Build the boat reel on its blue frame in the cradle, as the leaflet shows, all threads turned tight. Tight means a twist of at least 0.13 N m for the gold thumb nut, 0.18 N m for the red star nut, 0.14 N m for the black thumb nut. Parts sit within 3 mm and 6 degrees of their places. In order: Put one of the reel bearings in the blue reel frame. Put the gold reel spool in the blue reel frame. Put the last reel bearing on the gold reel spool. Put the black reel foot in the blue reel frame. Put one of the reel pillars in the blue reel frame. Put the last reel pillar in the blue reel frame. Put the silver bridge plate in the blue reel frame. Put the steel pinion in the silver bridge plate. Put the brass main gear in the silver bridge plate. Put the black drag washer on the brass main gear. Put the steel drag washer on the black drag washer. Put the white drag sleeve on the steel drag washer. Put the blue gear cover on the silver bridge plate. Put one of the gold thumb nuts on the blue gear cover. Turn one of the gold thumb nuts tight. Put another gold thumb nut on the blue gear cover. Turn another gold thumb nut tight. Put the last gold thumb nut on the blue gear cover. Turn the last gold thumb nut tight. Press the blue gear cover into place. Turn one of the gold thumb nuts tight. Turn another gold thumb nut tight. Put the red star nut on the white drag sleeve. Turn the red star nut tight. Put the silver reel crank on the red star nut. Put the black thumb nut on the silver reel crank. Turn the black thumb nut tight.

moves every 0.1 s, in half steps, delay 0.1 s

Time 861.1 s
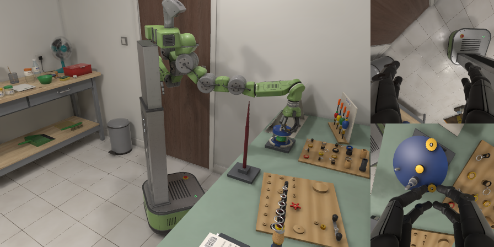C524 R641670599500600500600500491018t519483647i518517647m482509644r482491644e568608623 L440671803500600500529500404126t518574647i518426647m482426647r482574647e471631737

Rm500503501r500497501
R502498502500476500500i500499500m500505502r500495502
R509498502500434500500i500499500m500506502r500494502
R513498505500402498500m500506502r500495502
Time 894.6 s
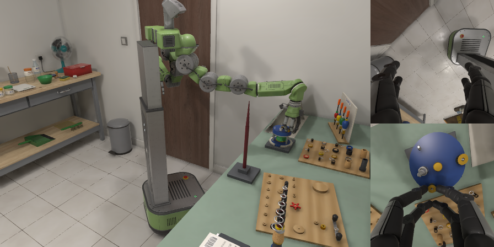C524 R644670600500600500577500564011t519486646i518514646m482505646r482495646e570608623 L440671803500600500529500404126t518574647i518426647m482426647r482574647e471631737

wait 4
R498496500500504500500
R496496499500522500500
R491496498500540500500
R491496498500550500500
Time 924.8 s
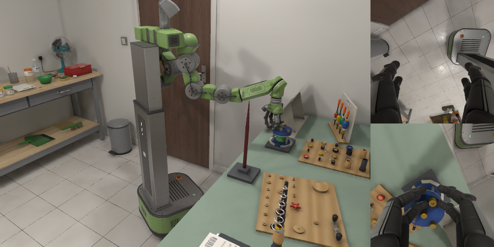C524 R622670612500600501457499591021t518481646i518518647m482518647r482483646e550625633 L412671791500600500547500412126t518574647i518426647m482426647r482574647e456630732

hold
R498498502
hold
hold
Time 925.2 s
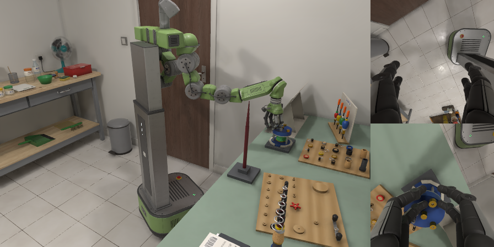C524 R622670612500600500458500591021t518481646i518518647m482518647r482483646e550625634 L412671791500600500547500412126t518574647i518426647m482426647r482574647e456630732

hold
R498498502
R498498502498498500500t500502501i500497500m500497500r500502501
R496498502t500504500i500495500m500495500r500504500
Rt500504500m500495500r500504500
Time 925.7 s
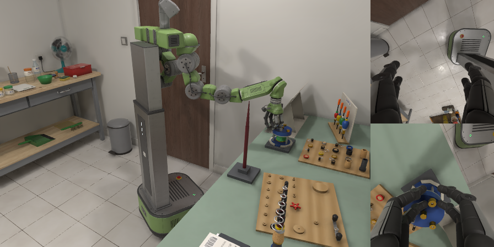C524 R622670612500600500457500590019t518482647i518517647m482517647r482483647e550625634 L412671791500600500547500412126t518574647i518426647m482426647r482574647e456630732

Rt500501500i500499500m500499500r500502500
Rt500503499i500496498m500495498r500506498
Rt500506497i500491496m500490495r500512495
Rt500508496i500489495m500487494r500514494
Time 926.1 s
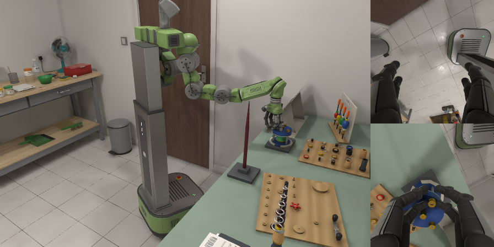C524 R622670613500600500457500590008t518487646i518511645m482514646r482484647e550625634 L412671791500600500547500412126t518574647i518426647m482426647r482574647e456630732

hold
Rt500503499
Rt500501500i500498499
Rt500495502i500506503m500497499r500504499
hold
Rt500497501i500504502m500495498r500507498
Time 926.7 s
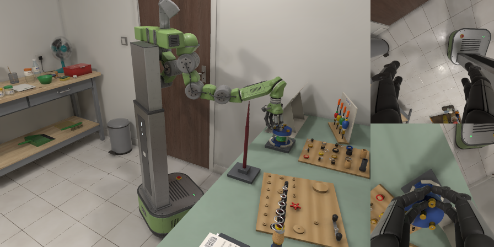C524 R622670613500600500457500590001t518490644i518507644m482514646r482484646e550625634 L412671791500600500547500412126t518574647i518426647m482426647r482574647e456630732

Rt500503499i500496498m500489496r500512496
Rt500506498i500493497m500487495r500514495
Rt500505498
Rm500488495
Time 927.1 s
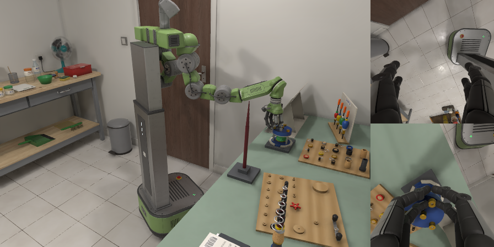C524 R622670613500600500457500590000t518491644i518506643m482514646r482485646e550625634 L412671791500600500547500412126t518574647i518426647m482426647r482574647e456630732

hold
Rt500495502i500506502m500497499r500504498
hold
Rt500497501i500504501m500495498r500507497
Rt500503499i500496499m500489496r500512496
Rt500505498i500493497m500487495r500514495
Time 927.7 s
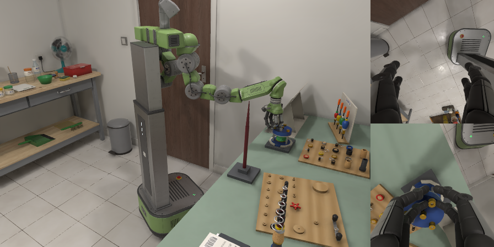C524 R622670613500600500457500590006t518488645i518510644m482514646r482484646e550625634 L412671791500600500547500412126t518574647i518426647m482426647r482574647e456630732

Rm500488495
hold
Ri500498499
hold
Rt500499501i500502501m500492497r500509497
Rt500496502i500506503m500497499r500504499
Rt500497501i500504502m500495498r500507498
Rt500502499i500498499m500490496r500512496
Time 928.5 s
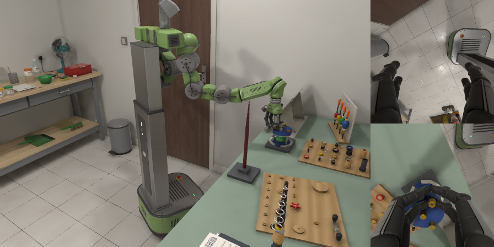C524 R622670613500600500457500590001t518490645i518507643m482514646r482484646e550625634 L412671791500600500547500412126t518574647i518426647m482426647r482574647e456630732

Rt500504498i500494497m500488495r500514495
hold
hold
hold
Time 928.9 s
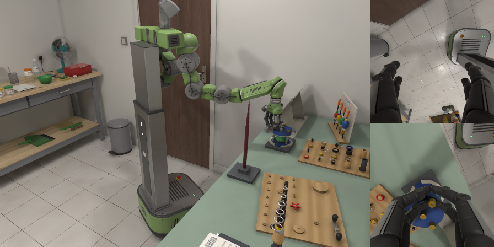C524 R622670613500600500457500590000t518491644i518505643m482514646r482485646e550625634 L412671791500600500547500412126t518574647i518426647m482426647r482574647e456630732

Rt500499501i500502501m500492497r500509497
Rt500496502i500506503m500497499r500504499
Rt500497501i500504502m500494498r500506498
Rt500502499i500498499m500489496r500512495
Rt500504498i500494497m500487495r500514494
Rm500488495
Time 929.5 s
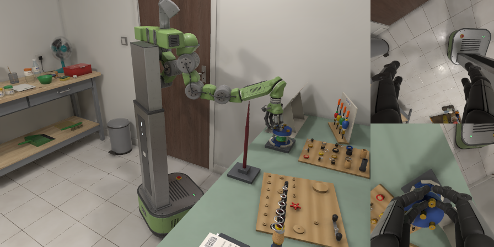C524 R622670613500600500457500590000t518491644i518506643m482514646r482485646e550625634 L412671791500600500547500412126t518574647i518426647m482426647r482574647e456630732

hold
Rr500513495
Rt500499501i500502501m500492497r500509497
Rt500496502i500506503m500497499r500504499
Rt500497501i500504502m500495498r500506498
Rt500501499i500498499m500489496r500512495
Rt500504498i500494497m500487495r500514494
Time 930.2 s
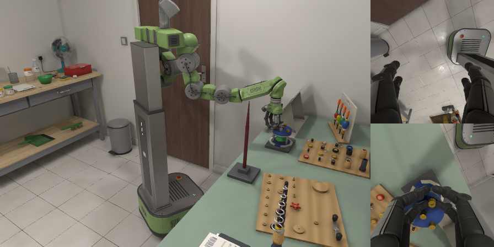C524 R622670613500600500457500590005t518488645i518509645m482514646r482484647e550625634 L412671791500600500547500412126t518574647i518426647m482426647r482574647e456630732

Rm500488495
Rr500513495
R498496502500508500500
R496496508500544500500
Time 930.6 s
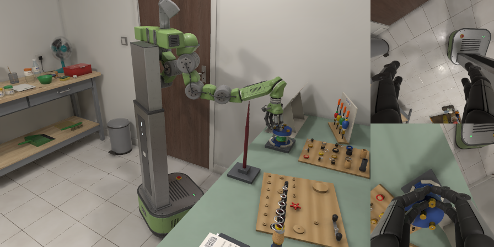C524 R622670613500600500457500590000t518491644i518505643m482514646r482485646e550625634 L412671791500600500547500412126t518574647i518426647m482426647r482574647e456630732

R494498514500582498500
R496498516500604498500
R498496518500608500500t500499501i500502501m500492497r500509497
R502496516502608500500t500496502i500506503m500497499r500504499
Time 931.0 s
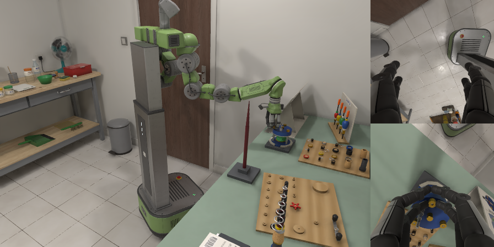C524 R621670615500600499505500600000t518491644i518505643m482514646r482485646e548623635 L412671791500600500547500412126t518574647i518426647m482426647r482574647e456630732

R506498516502608500500t500497501i500504502m500495498r500506498
R508498512500608500500t500502499i500498499m500490496r500512495
R510498512500608500500t500504498i500494497m500487495r500514495
R510496508500608498500r500513495
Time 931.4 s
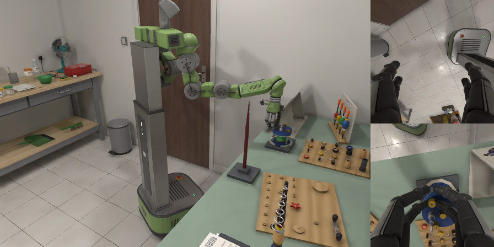C524 R623670618500600500580500561002t518490644i518508644m482514646r482485646e549617637 L412671791500600500547500412126t518574647i518426647m482426647r482574647e456630732

R512496506500608498500e510486502
R514498502500608500500e514496500
R512498500500600500500i500498499m500488495e514500498
R506496500500564498500t500499501i500501501m500491497r500508497
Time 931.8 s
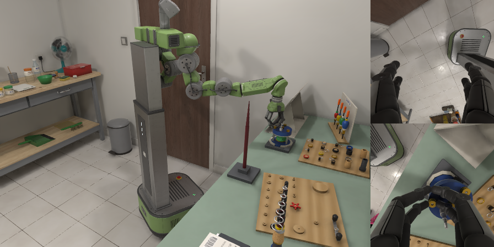C524 R627670619500600500599500488000t518491644i518505643m482514646r482486646e552615636 L412671791500600500547500412126t518574647i518426647m482426647r482574647e456630733

Rt500494502i500508503m500498499r500502499
R498496500500504500500t500491503i500512504m500503501r500497501
Ri500511503m500503500r500496500
R498498502m500503500r500496500
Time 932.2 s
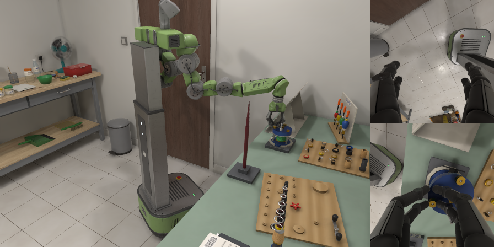C524 R627670619500600500595500469008t518487645i518511645m482516646r482485646e552614636 L412671791500600500547500412126t518574647i518426647m482426647r482574647e456630733

R496500502500492500500r500498500
R490498502500458500500m500501500
R484498500500418498500i500501500
R482498498500396498500
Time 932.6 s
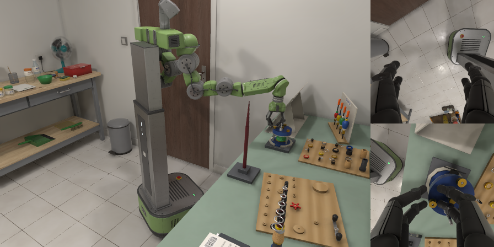C524 R626670619500600500599500488019t518482647i518517647m482519646r482481647e551616637 L412671791500600500547500412126t518574647i518426647m482426647r482574647e456630733

R482498496500392500500
R482498494500392502500
R484498492500392500500
R486500488500392500500e496528496 Le500498500
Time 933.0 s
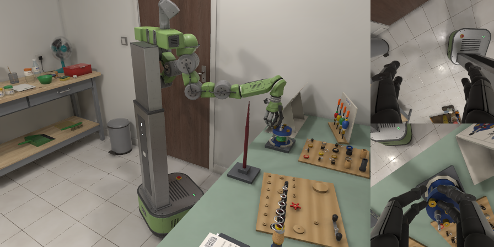C524 R623670618500600500585500553019t518482647i518518647m482519646r482481647e549619636 L412671791500600500547500412126t518574647i518426647m482426647r482574647e456630733

R490498486500392500500e500526494
R492498484500392500500e504522494 Le500500500
R494498484498392500500
R498498484498392500500
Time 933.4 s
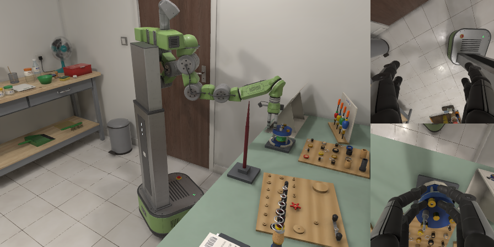C524 R621670616500600500523500597019t518482647i518518647m482519646r482481647e549624635 L412671791500600500547500412126t518574647i518426647m482426647r482574647e456630733

R500498486500400500500
R500498490500436500500
R498500496500474500500
R498498500
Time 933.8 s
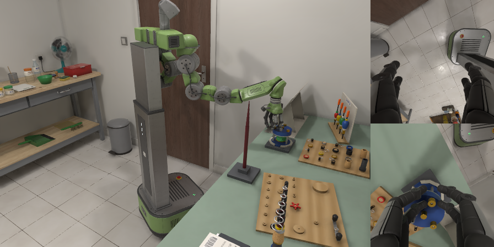C524 R622670613500600500457500590019t518482647i518518647m482519646r482481647e550627634 L412671791500600500547500412126t518574647i518426647m482426647r482574647e456630732

hold
Rr500501500
hold
Rt500505500i500495500m500495500r500505500
hold
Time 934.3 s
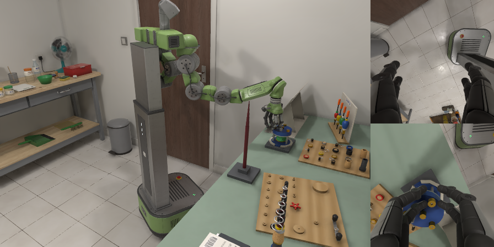C524 R622670613500600500457500590019t518482647i518518647m482518646r482482647e550627634 L412671791500600500547500412126t518574647i518426647m482426647r482574647e456630732

Rt500505500i500495500r500505500
Rt500501499i500498499m500498499r500503499
Rt500503498i500494497m500494497r500508497
Rt500506496i500490495m500489495r500513494
R496498504500524500500t500507497i500490496m500488495r500514494
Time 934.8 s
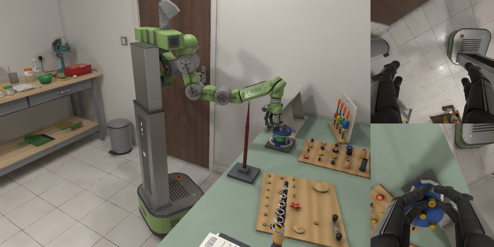C524 R622670613500600500457500590008t518488646i518512646m482515646r482484647e550627634 L412671791500600500547500412126t518574647i518426647m482426647r482574647e456630732

R496498510500564500500
R496498516500596500500i500497499
R496498518500606500500t500496502i500505502m500497499r500504499
R500496518500608500500e494486508
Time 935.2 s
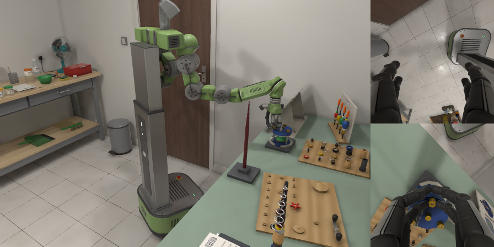C524 R621670614500600500495500600000t518492644i518506643m482514646r482485646e549625635 L412671791500600500547500412126t518574647i518426647m482426647r482574647e456630732

R504498516500608500500e502490508
R508498514500608500500t500502499i500498499m500492497r500509496e502482506 Le500500500
R508498512500608500500t500506498i500493497m500488496r500514495
R510498510500608498500r500513495
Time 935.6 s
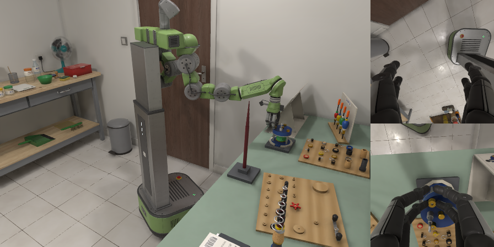C524 R623670617500600500566500575004t518489645i518510645m482514646r482484646e549622636 L412671791500600500547500412126t518574647i518426647m482426647r482574647e456630732

R512498508500608498500
R514498504500608500500t500499500i500501500m500493497r500508497
R514496502500608500500t500496501i500505502m500497499r500504499
R510498500500584500500t500496501m500498499r500503499
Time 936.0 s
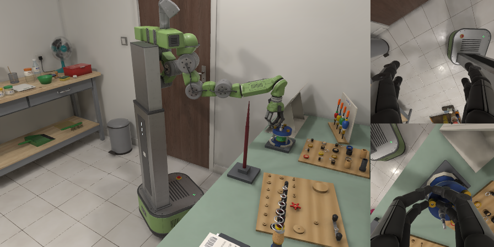C524 R626670619499600500600500497000t518492644i518507643m482514646r482485646e552615637 L412671791500600500547500412126t518574647i518426647m482426647r482574647e456630732

R504498500500544498500t500494502i500507503m500499500r500501500
Rt500493501i500508502m500502500r500498500
Rt500493501i500507501m500503500r500497500
R496498500i500505501r500497500
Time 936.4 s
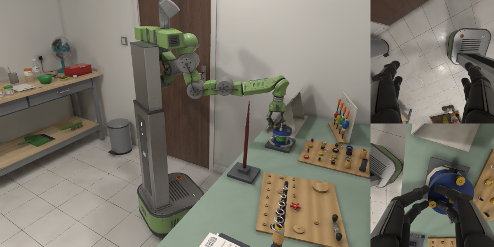C524 R627670619500600500595500468011t518486646i518513646m482516646r482485647e552613636 L412671791500600500547500412126t518574647i518426647m482426647r482574647e456630732

hold
R494498500500476500500r500499500
R488498500500436500500e494520500
R482498500500404500500e490528500
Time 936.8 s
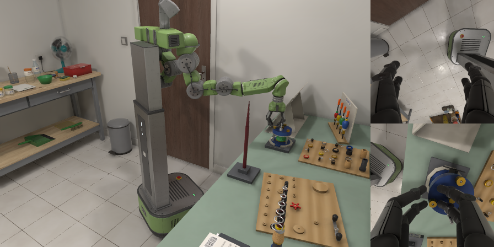C524 R627670619500600500597500474020t518482646i518518647m482518646r482482647e552614637 L412671791500600500547500412126t518574647i518426647m482426647r482574647e456630732

R480498498500394500500e490528500 Le500502500
R482496496500392500500
R484498492500392500500
R486500490500392500500
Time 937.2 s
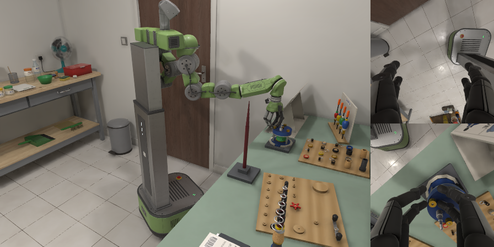C524 R623670618501600500585500553020t518482646i518518647m482518646r482482646e549621636 L412671791500600500547500412126t518574647i518426647m482426647r482574647e456631733

R488498488500392500500
R490498486498392500500
R494498484498392500500
R496500484500392502500
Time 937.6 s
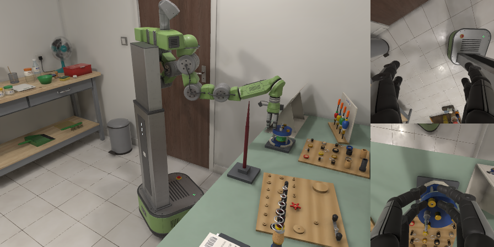C524 R621670616501600500524500597020t518482646i518518647m482518646r482482646e549624635 L412671791500600500547500412126t518574647i518426647m482426647r482574647e456631733

R500498484500392500500e512522490 Le500498500
R500498488500416500500
R500498494500456500500
hold
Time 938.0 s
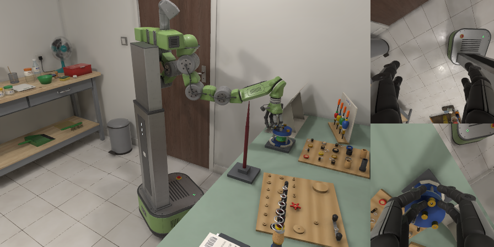C524 R622670613500600500459500591020t518482646i518518647m482518646r482482646e550627634 L412671791500600500547500412126t518574647i518426647m482426647r482574647e456630733

hold
hold
Rt500504500i500495500m500496500r500505500
R498498500
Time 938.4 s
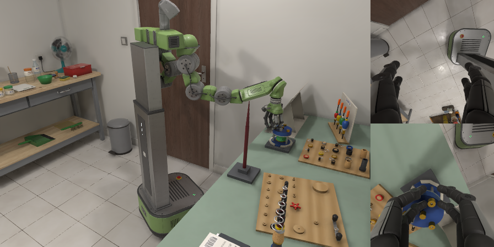C524 R622670613500600500457500590019t518482646i518517647m482518646r482482647e550627634 L412671791500600500547500412126t518574647i518426647m482426647r482574647e456630733

Rt500504500i500495500
Ri500499499r500502499
Rt500502499i500495498m500496499r500506498
Rt500505498i500491496m500491497r500511496
Rt500507497i500488495m500488495r500515494
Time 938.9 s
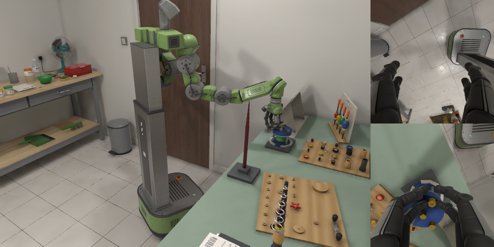C524 R622670613500600500457500590009t518487646i518511646m482515646r482484647e551627634 L412671791500600500547500412126t518574647i518426647m482426647r482574647e456630733

hold
Ri500495498
Rt500499500i500501500m500493497r500509496
Rt500496501i500505502m500498499r500505498
hold
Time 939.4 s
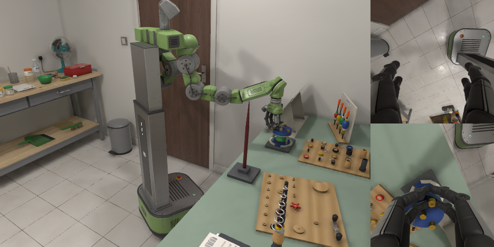C524 R622670613500600500457500590000t518490644i518505643m482514646r482484646e551627634 L412671791500600500547500412126t518574647i518426647m482426647r482574647e456630733

Rt500501500i500500501m500493498r500510497
Rt500505498i500494497m500489495r500514494
Ri500493497r500514495
Rm500489496
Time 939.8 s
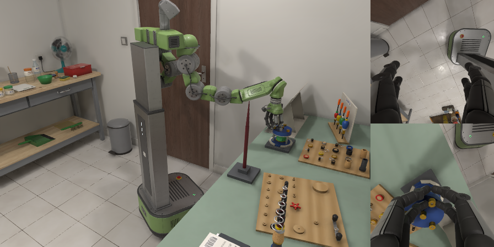C524 R622670613500600500457500590000t518491644i518505643m482514646r482484646e551627634 L412671791500600500547500412126t518574647i518426647m482426647r482574647e456630733

Rt500499501i500501501m500493498r500509497
Rt500496502i500505503m500498500r500505499
Ri500505502
Rt500501499i500499499m500493497r500510496
Rt500505497i500493496m500489495r500514494
hold
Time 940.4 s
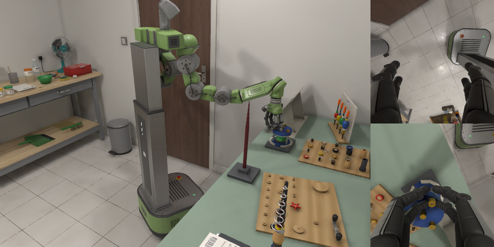C524 R622670613500600500457500590002t518489645i518507644m482514646r482484647e551627634 L412671791500600500547500412126t518574647i518426647m482426647r482574647e456630733

Rt500503499i500495498m500489496
Rt500499501i500501501m500493498r500509497
Rt500496502i500505503m500498500r500505499
Ri500505502m500498499
Rt500501500i500499500m500493498r500510497
Rt500505498i500493496m500489495r500514494
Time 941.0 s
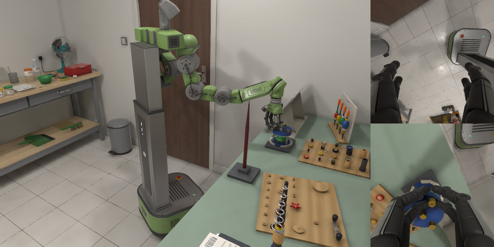C524 R622670613500600500457500590004t518488645i518508645m482514646r482484647e551627634 L412671791500600500547500412126t518574647i518426647m482426647r482574647e456630733

Ri500493497
hold
Rt500499500i500501500m500493497r500509496
Rt500496501i500505502m500498499r500505498
Rr500505499
Rt500501500i500499500m500493498r500510497
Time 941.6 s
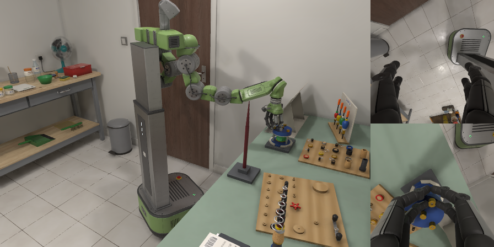C524 R622670613500600500457500590001t518489644i518506644m482514646r482484646e550627634 L412671791500600500547500412126t518574647i518426647m482426647r482574647e456630733

Rt500505498i500493497m500489496r500514495
Ri500493497
Rm500489496
Rt500500501i500501501m500493498r500509497
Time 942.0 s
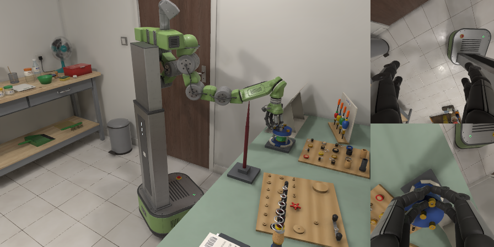C524 R622670613500600500457500590000t518491644i518504643m482514646r482484646e551627634 L412671791500600500547500412126t518574647i518426647m482426647r482574647e456630733

Rt500496502i500505502m500498499r500505498
hold
Rt500501499i500499499m500493497r500510496
Rt500505498i500494497m500489496r500514495
Ri500493497
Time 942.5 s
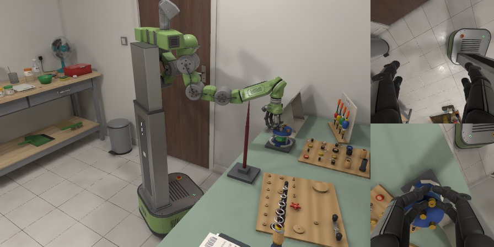C524 R622670613500600500457500590002t518489645i518507644m482514645r482484646e551627634 L412671791500600500547500412126t518574647i518426647m482426647r482574647e456630733

Rm500489496
Rt500499500i500501500m500493498r500509497
Rt500496501i500505502m500498499r500505498
hold
Rt500501500i500499500m500493498r500510497
Rt500505498i500493497m500489496r500514495
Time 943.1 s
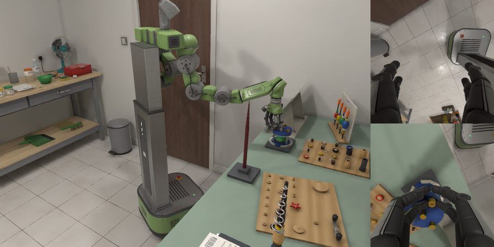C524 R622670613500600500457500590004t518488645i518508644m482514646r482484646e551627634 L412671791500600500547500412126t518574647i518426647m482426647r482574647e456630733

hold
R496498504500524498500i500495498m500489496
R494498510498564498500t500499501i500501501m500493498r500509497
R494496516500596500500t500496501i500505502m500498499r500505498
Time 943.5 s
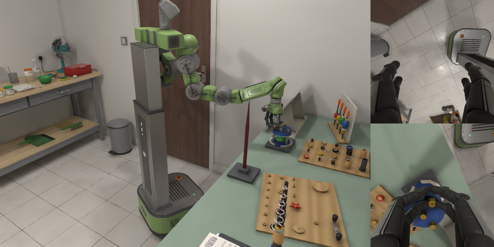C524 R622670613500600500463500593000t518491644i518504643m482514646r482485646e550627634 L412671791500600500547500412126t518574647i518426647m482426647r482574647e456630733

R496496518500606500500t500497501
R500498516500608500500t500501500i500499500m500493498r500509497
R504498516500608500500t500505499i500494497m500488496r500514495
R506498514502608500500t500505498i500493497
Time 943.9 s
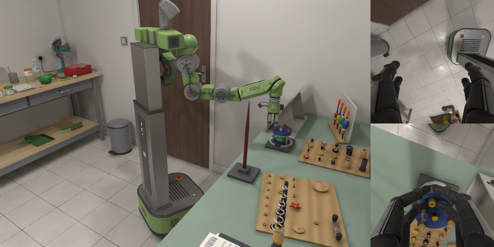C524 R622670616500600499542500591002t518489645i518507644m482514646r482485646e549622636 L412671791500600500547500412126t518574647i518426647m482426647r482574647e456630733

R508498512500608498500r500513495e506482504
R510498510500608498500t500499500i500501500m500493497r500509497e508486504
R512498508500608498500t500496502i500505502m500497499r500504499e510484502
R514498504502608500500
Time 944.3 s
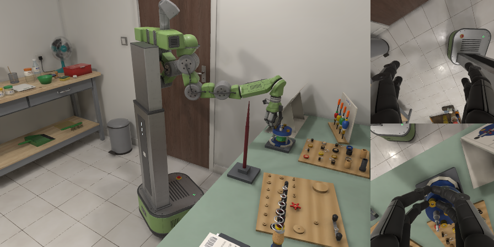C524 R624670619500600499590500544000t518491644i518505643m482514646r482486646e550619637 L412671791500600500547500412126t518574647i518426647m482426647r482574647e456630733

R514498502502608500500t500501500i500499500m500492497r500508497
R510498500500584498500t500501499i500498499m500493497r500508497
R504498500500544498500t500498500i500503501m500497499r500503499
Rt500494501i500509502m500501500r500498500
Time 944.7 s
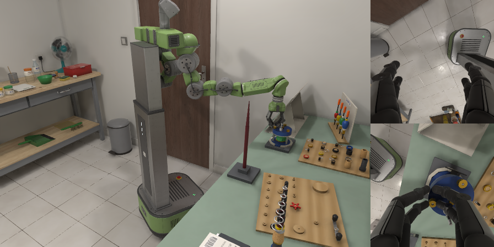C524 R627670619500600500595500470001t518490645i518506644m482515646r482486646e552614636 L412671791500600500547500412126t518574647i518426647m482426647r482574647e456630732

Rt500493502i500511503m500503501r500496501
Rr500496500
Ri500505501m500502500
R494498500500476500500m500501500r500499500
